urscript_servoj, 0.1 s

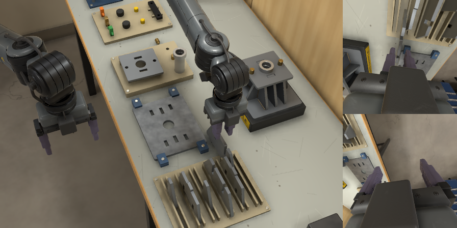R joints -6 4 -25 112 3 -105 23, 356 -102 246, 0 0 -100, 0 -100 0, 94. L joints -9 -1 4 92 4 -83 -8, 368 271 109, 0 0 -100, -1 -100 0, 24. Torso joints 745. Base. Camera 990 -113 1070, -59 23 -78, 37 93 -1
servoj([-0.1056, 0.0639, -0.4437, 1.9539, 0.0445, -1.8310, 0.4051]) # right
rq_move(0) # right
servoj([-0.1647, -0.0175, 0.0658, 1.6131, 0.0639, -1.4492, -0.1374]) # left
rq_move(190) # left
set_torso([0.745])
set_base([0.000, 0.000, 0.0000])

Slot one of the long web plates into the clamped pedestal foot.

servoj([-0.1057, 0.0630, -0.4431, 1.9535, 0.0445, -1.8313, 0.4042]) # right
servoj([-0.1563, -0.0174, 0.0674, 1.5819, 0.0627, -1.4222, -0.1374]) # left
